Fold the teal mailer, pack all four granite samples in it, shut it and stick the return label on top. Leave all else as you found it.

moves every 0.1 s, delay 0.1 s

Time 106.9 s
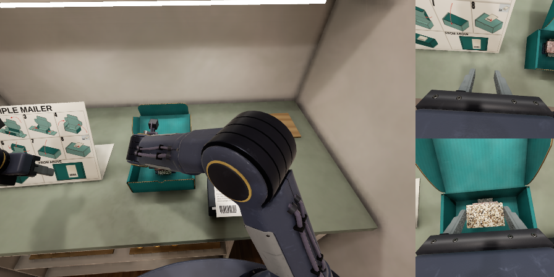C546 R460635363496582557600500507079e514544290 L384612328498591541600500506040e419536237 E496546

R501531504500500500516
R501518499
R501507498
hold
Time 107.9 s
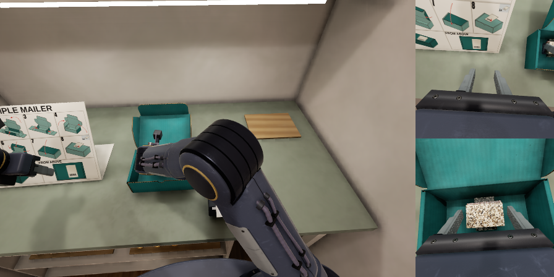C546 R460649366496582557600500506095e507550293 L384612328498591541600500506040e419536237 E496546

R501471499 L502499499500500500503
R502453499 L517496508500505503500
R503442499 L538493521500512506505
R517444496 L552491530501516509500
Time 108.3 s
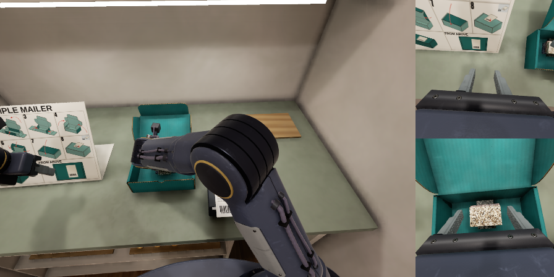C546 R460638365496582557600500507095e513546292 L387611330497591541600501504040e420536237 E496546

R536456491 L555491532501517509500
R552471486 L555490532501517509500
R559482483 L554490531501517509504
R562488483 L554490530501517509500
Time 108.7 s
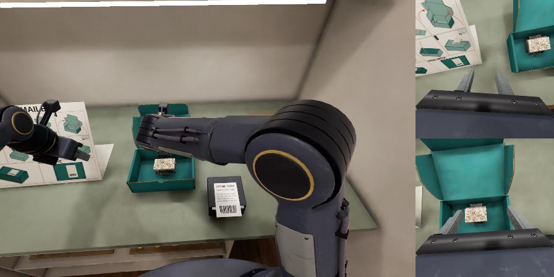C546 R472619362496582557600500507095e530536285 L408608343496591542597514480045e420535243 E496546

R563489482 L554490531501517509503
R564489483 L554490531501517509500
R563489483 L554491531501517508500
R564489482 L555491532501518509500
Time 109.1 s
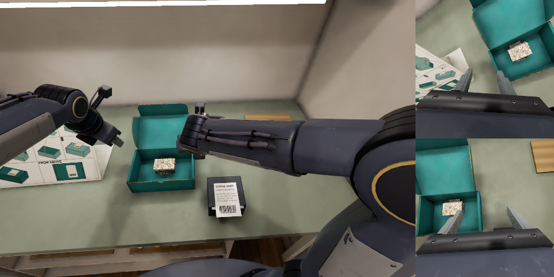C546 R502613355496582557600500507095e560530272 L433604358494589544584528454052e427532259 E496546

R562489483 L553491531501518509504e527498533
R563489483 L547490537501519509500
R562489483 L537489544501519510500
R544492487 L521490553502520511500
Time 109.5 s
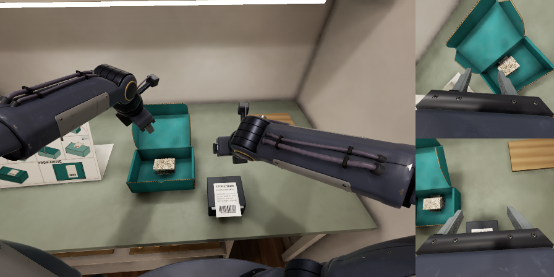C546 R524609349496582557600501507095e578533262 L452600371495589546568537436056e435532270 E496546

R519497494 L508491558502521511500
L497491562501521510500
L493491562501521510500
L494493558502520510500
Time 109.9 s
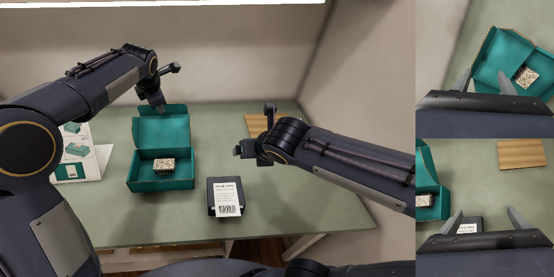C546 R536608345496582557600500507095e587537255 L458597395495587548539546420056e443539291 E496546

L495495554501518509500
L495503544500515507500
R500499499 L496518529498510505500
L497529517496505502500
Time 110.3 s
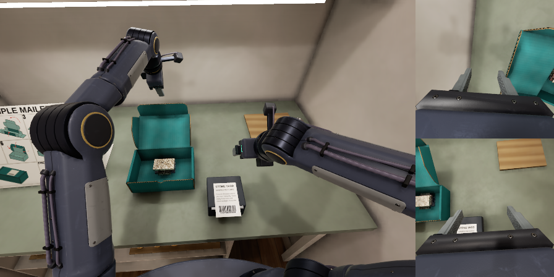C546 R536608345496582557600500506095e587537255 L456596418497587549511549414056e447554312 E496546

L498534507494502501500
L499526494493500500500
L501507474493500499500
L502488459493500499500
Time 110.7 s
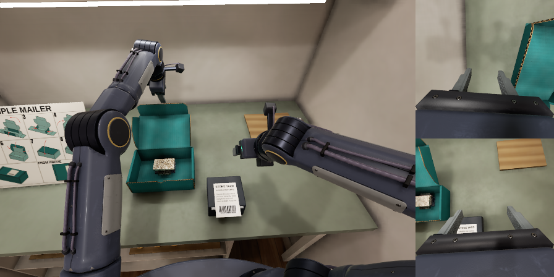C546 R536608345496582557600500506095e587537255 L456609421497591541505542409056e448563319 E496546

L502478454494500500500
L502480455494499500500
L502484454493500499500
L503490451492500499500
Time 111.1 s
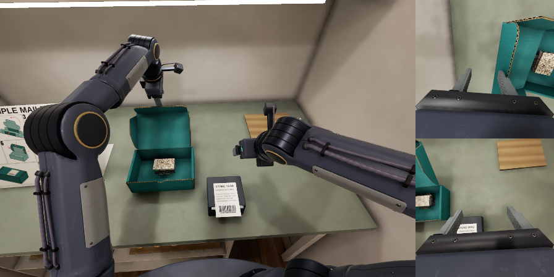C546 R536607345496582557600500506095e587537255 L457601402498595532506532406056e444547304 E496546

L503498449491500500500
L503506450490500500500
L503513451489500499500
L502521454488500499478
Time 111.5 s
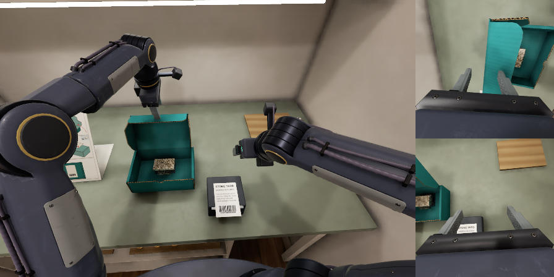C546 R536607345496582557600500506095e587537255 L458601384498598522506522403056e441541295 E496546

L502528458487500499500
L502529464489500499500
L502525470495500500500
L501517478500500500500
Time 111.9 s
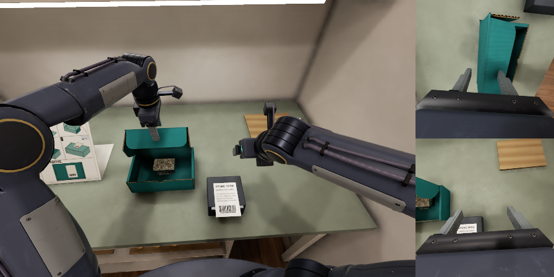C546 R536608345496582557600500506095e587537255 L459612365500600504507504400047e437538288 E496546

L500508489
hold
hold
hold
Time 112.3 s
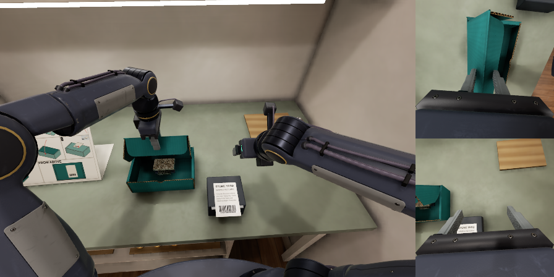C546 R536608346496582557600500506095e587537255 L460616361500600505507505400035e436537286 E496546

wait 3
R499499499
hold
R499499498
hold
R499500499
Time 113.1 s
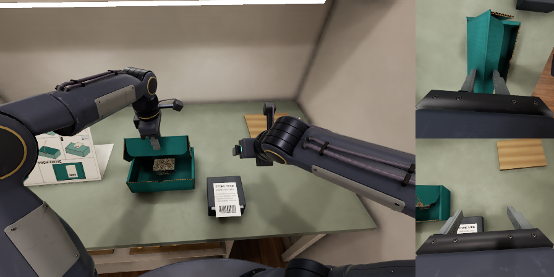C546 R535607345496582557600500506095e587537255 L460616361500600504507504400035e436537286 E496546

L500500500502500500500
L500506494508500501500
L500512487516500501500
L500516482521500501500
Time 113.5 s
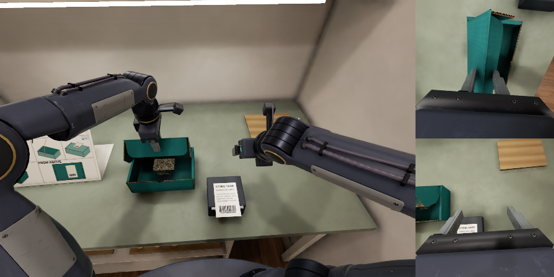C546 R535608345496582557600500506095e587537255 L460617359499599512507512401035e435536283 E496546

L500519482522500502500
R500499499 L500521483521500502500
L500522484520500502500
L500521487517500501500
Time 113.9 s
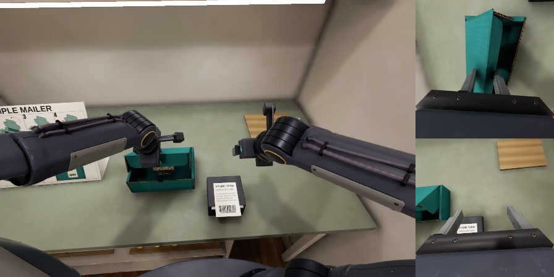C546 R535607345496582557600500506095e587537255 L460627352496589545506546411035e431532267 E496546

L501519490514500501500e511496493
L500516493513500501500e518496498
L501513493506500500517e514497501
L500508493494500499500e500501504
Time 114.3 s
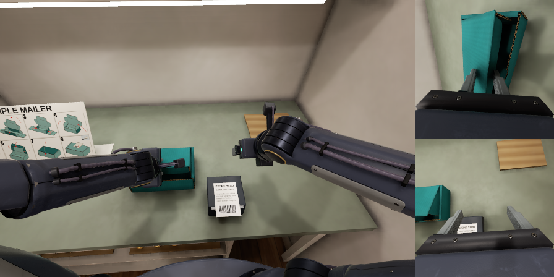C546 R535607345496582557600500506095e587537255 L460633348496580560505560420035e435531265 E496546

L500504493486500499500e490503507
L500503491483500499539
L500505488480500499500
L501507486478500499528
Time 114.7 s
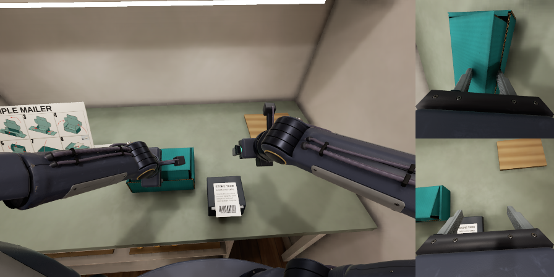C546 R535607345496582557600500506095e587537255 L460636345497592540506540409067e433532268 E496546

L502511488481500498500
L501514492487500499500
L500516495
L500516497498500500500
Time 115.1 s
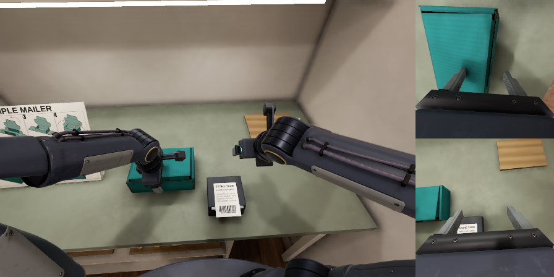C546 R535608345496582557600500506095e587537255 L461641341498598521506521403080e434534275 E496546

L500510498
L499500498
L495477497
L488456496
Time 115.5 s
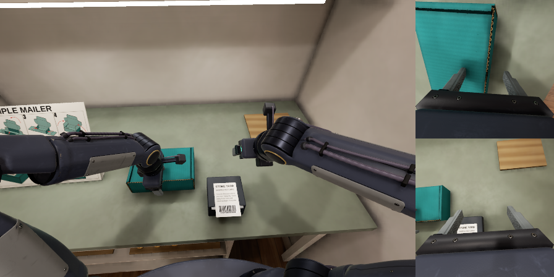C546 R535608345496582557600500506095e587537255 L460640340498598521506521402080e433533274 E496546

L470455491
L452468486
L442478485
L441480484
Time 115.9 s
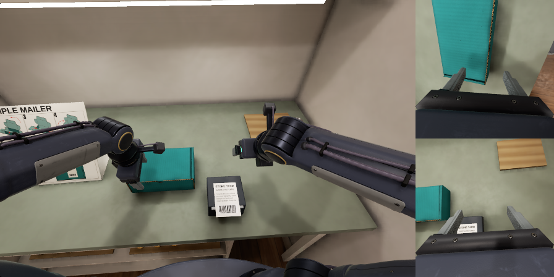C546 R535608345496582557600500506095e587537255 L443625336499598521506521402080e424533256 E496546

L441480484
L442480484
L442480484
L440479483
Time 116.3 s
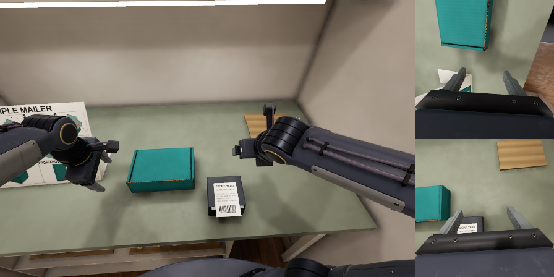C546 R535608345496582557600500506095e587537255 L418617330499598521506521402080e421535243 E496546

L441480483
L445481484
L466488490
hold
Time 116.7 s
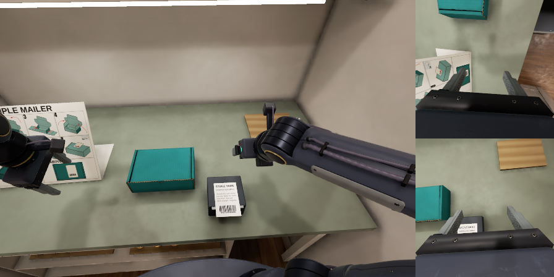C546 R535607345496582557600500506095e587537256 L397610324499598521506521402080e421535239 E496546

hold
hold
hold
B500500499
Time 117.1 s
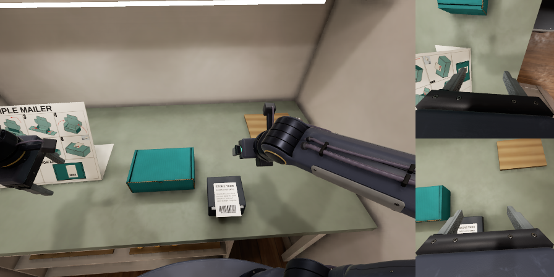C546 R535608345496582557600500506095e587537255 L397610324499598521506521402080e421535239 E496546

B497504492
B491511479
B485519465
B480527451
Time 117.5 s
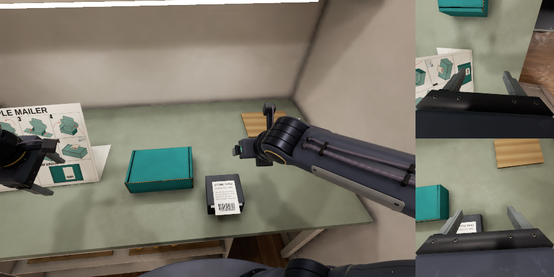C546 R535608345496582557600500506095e587537255 L397609323499598521506521402080e421535238 E496546

B476533439
B473538431
L499500500 B471541425
B472541427
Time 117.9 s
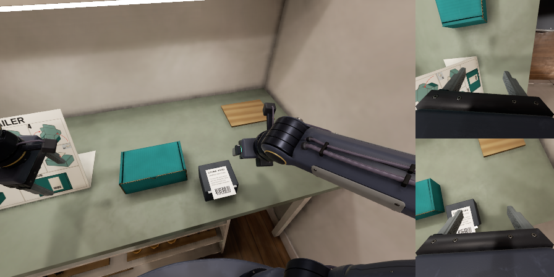C546 R535607345496582557600500506095e588537259 L397609324499598521506521402080e423535239 E496546

B471541425
B473538430
B476532440
B481527451
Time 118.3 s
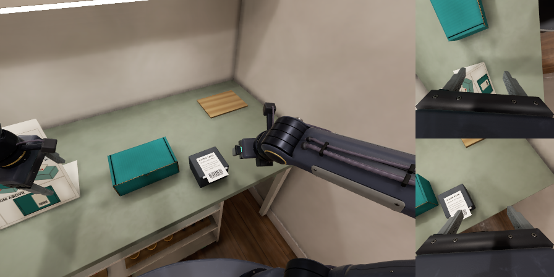C546 R535607346496582557600500506095e588537259 L397610324499598521506521402080e423535239 E496546

B486519466
B491511479
hold
hold
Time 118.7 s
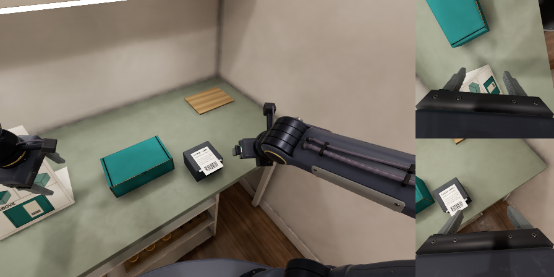C546 R536607346496582557600500506095e588537256 L397610324499598521506521402080e422535239 E496546

hold
hold
hold
hold
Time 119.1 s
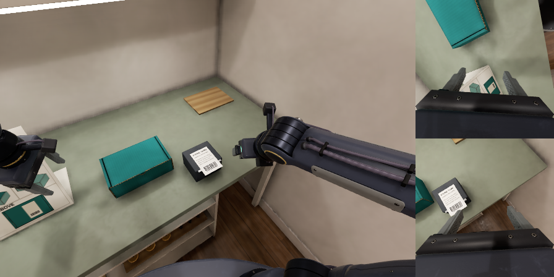C546 R535608345496582557600500506095e587537255 L397610324499598521506521402080e421535239 E496546

hold
R495506497495500510491
R489513495490501520482
R487515494488501525500
R486514494488501525473
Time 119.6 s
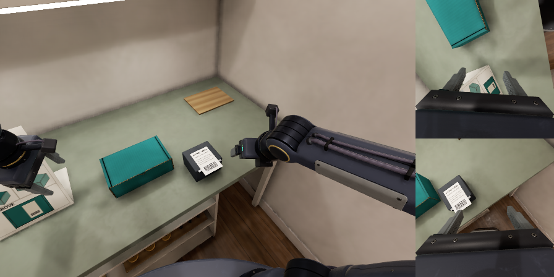C546 R532611344482585549598519504089e587537255 L397610324499598521506521402080e421535239 E496546

R487513494488501525500
R487513494488501526490
R487512494489501525500
R487511494489501524491
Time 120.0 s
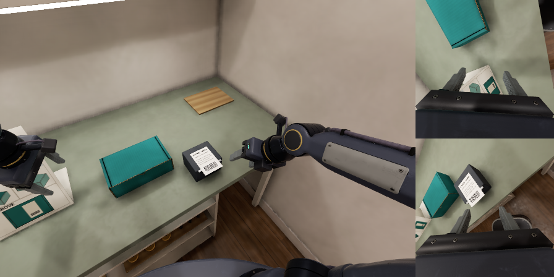C546 R527617342455581536587549498058e585536257 L397610324499598521506521402080e421535239 E496546

R487510494489501524500
R486509495488501526491
R487509496489501526500
R487508497489501526491e464501551
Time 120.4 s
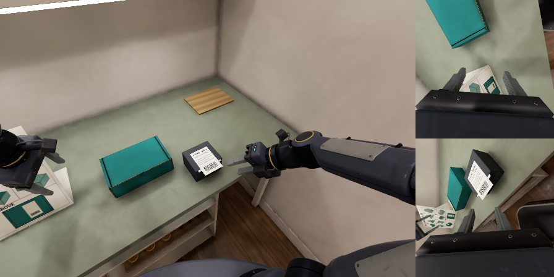C546 R522621340429566524565575486040e574532267 L397610324499598521506521402080e421535239 E496546

R487510497489501526500e468509560
R487513498491501526497e475519568
R487525504497501524500
R487535511503500519500
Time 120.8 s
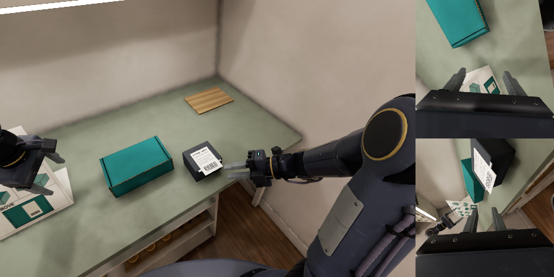C546 R517626339410539518533590472028e561536291 L397610324499598521506521402080e421535239 E496546

R492528509504500512500
R497512503
hold
hold
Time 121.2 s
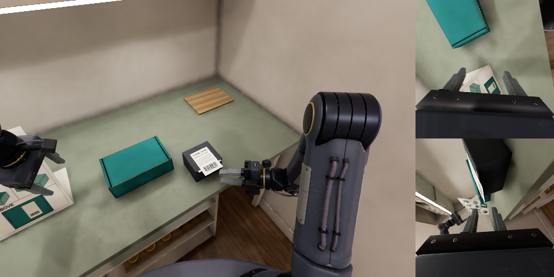C546 R513637342404520519515596475028e558549313 L397610324499598521506521402080e421535238 E496546

R496501505
R492503511
R490504513
R491504513500500500492
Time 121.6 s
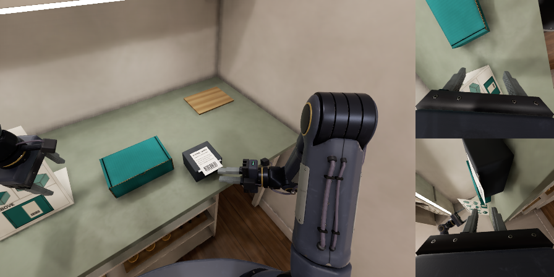C546 R511637345404521519516596475028e556550315 L397610324499598521506521402080e421535238 E496546

R492503513
R492503512
R495502508
Re495502502
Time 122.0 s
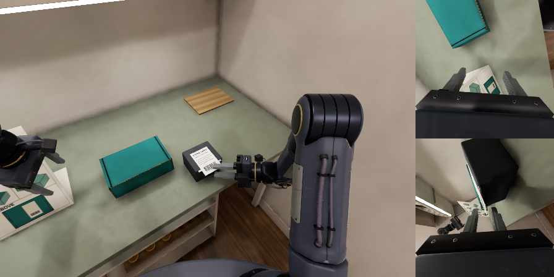C546 R507639351404521519516596475023e554553317 L397610324499598521506521402080e421535238 E496546

hold
R500499498500500500480
hold
hold
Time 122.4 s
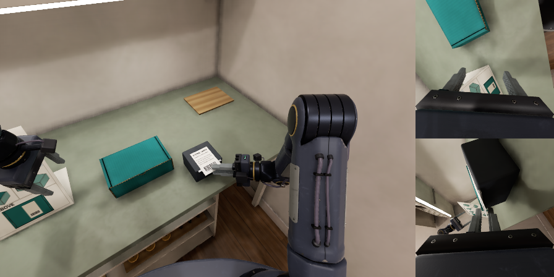C546 R507639351404520519515596475003e553553318 L397610324499598521506521402080e421535238 E496546

R501504499
hold
hold
R501504499
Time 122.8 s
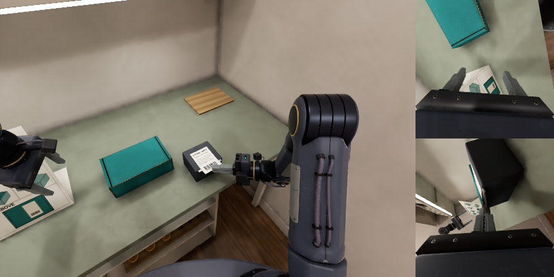C546 R507638352404519519514596477000e553553318 L397610324499598521506521402080e421535239 E496546

R502495497495501496500
R503485496492501494500
R503472496488500492500
R502466497486500491500
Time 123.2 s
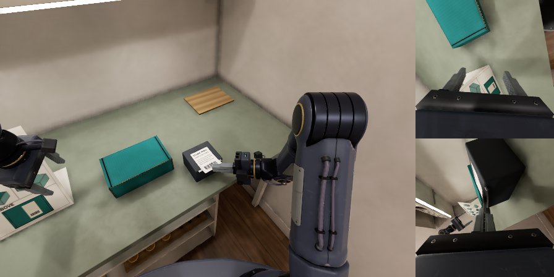C546 R507635351405524518518594472000e553548313 L397610324499598521506521402080e421535238 E496546

R500462500485500491500
R497460503485500491500e500477458
R489459506485500491500e496483465
R479464509487500492500e492490477
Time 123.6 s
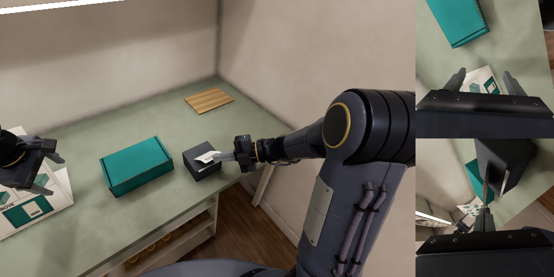C546 R507620351409539511530583453000e554537295 L397610324499598521506521402080e421535239 E496546

R465477512492500495500e484497493
R454491514496500498500e475502505
R448499514498500499500
R447500514
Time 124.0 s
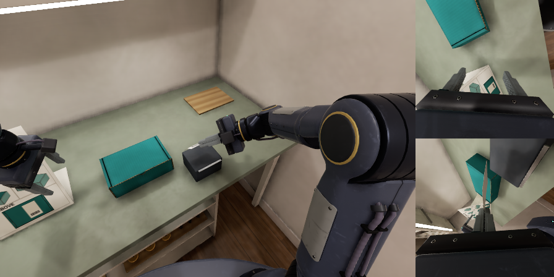C546 R491610357413548505537573443000e545536291 L397610324499598521506521402080e421535239 E496546

R446500514499500500500
R446501514e467512513
R448501514e467514512
R447501514500500500500e467516513
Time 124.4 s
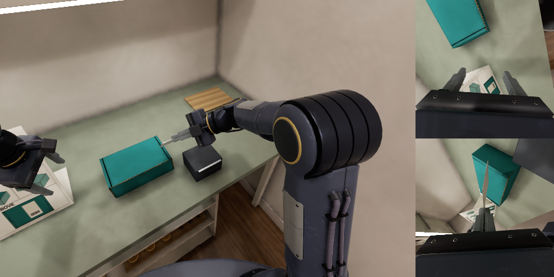C546 R471610362413549504538572442000e535539295 L397610324499598521506521402080e421535238 E496546

R449501514499500500500e469517513
R447501514499500500500e467520513
R447501515499500500500e468523513
R452501514e471524513
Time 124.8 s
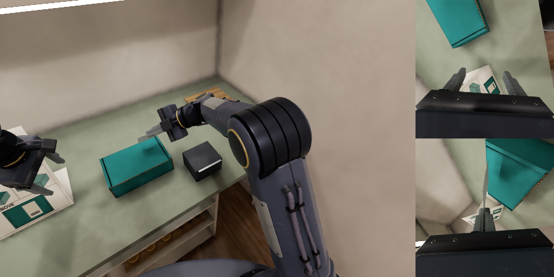C546 R445611369414550503539571441000e518549302 L397610324499598521506521402080e421535238 E496546

R471501508
R491500502
hold
hold
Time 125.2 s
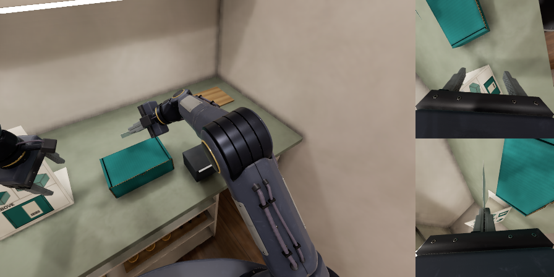C546 R434611372414550502539571441000e514552304 L397610324499598521506521402080e422535238 E496546

hold
hold
R502499500
R503499500
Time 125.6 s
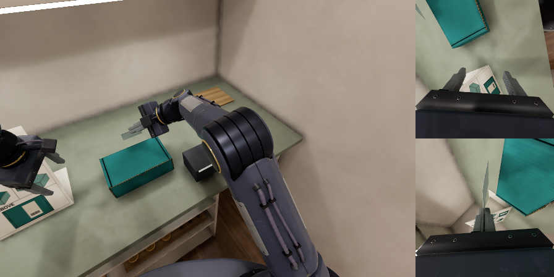C546 R435611372413550503539571441000e514552304 L397610324499598521506521402080e421535238 E496546

hold
hold
hold
R505509493
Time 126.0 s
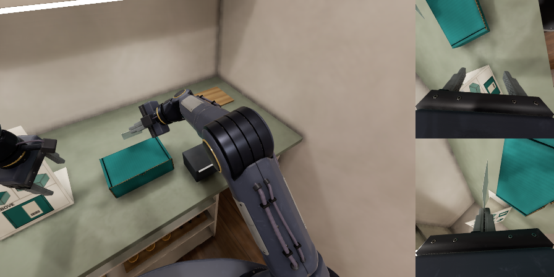C546 R435611373413550503539571441000e514552304 L397610324499598521506521402080e421535238 E496546

R509518487
R512521482
R513518481
R513519481
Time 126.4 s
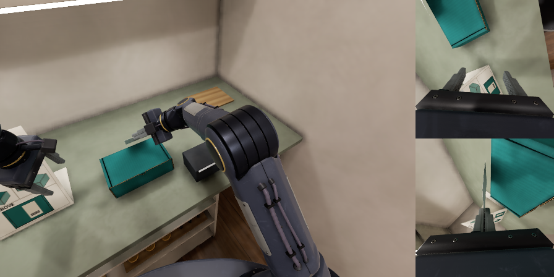C546 R438617368413550503539571441000e516551303 L397610324499598521506521402080e422535238 E496546

R511520482
R510522485e499500500
R509523487
R507526490
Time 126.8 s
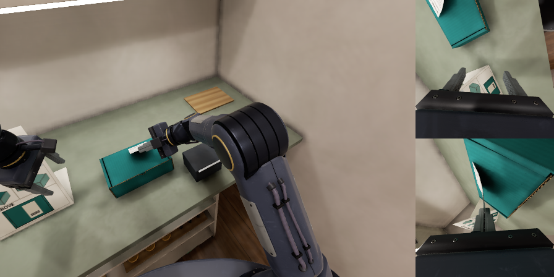C546 R443627361413550503539571441000e517550303 L397610324499598521506521402080e421535238 E496546

R505525494
R503517497
hold
hold
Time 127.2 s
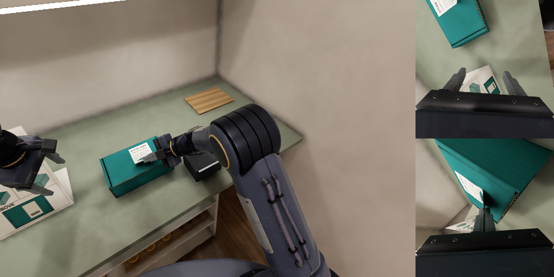C546 R444635359413549503539571441000e517552305 L397610324499598521506521402080e421535238 E496546

R502501499499500499500
hold
hold
R502501499499500499514
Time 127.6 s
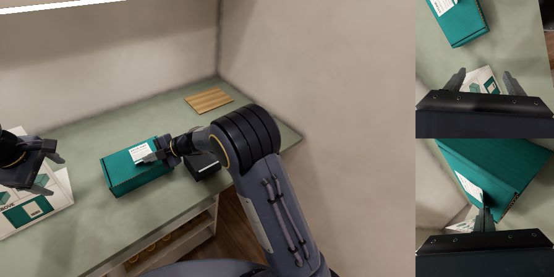C546 R444635359413550503539571441000e517552305 L397610324499598521506521402080e421535239 E496546

hold
hold
R502501499500500500500
hold
R501499499
